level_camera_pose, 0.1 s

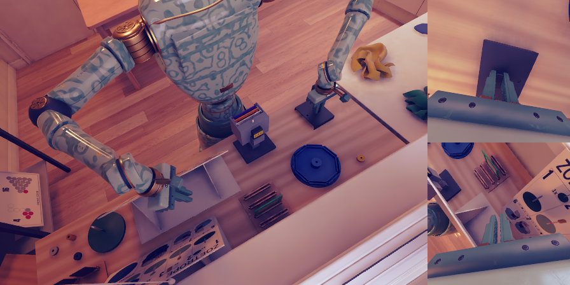R -183 619 200, 41 91 2, 5 0 -100, 8. L 297 844 618, 0 100 -1, -88 0 -48, 13. Base. Camera 1609, -15 85 50, 99 17 0
R454655300541591502505500400008 L574711404500600499412500452013 B500500500

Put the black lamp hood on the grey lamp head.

R454655300541591502505500400009 L574709405500600499412500452001
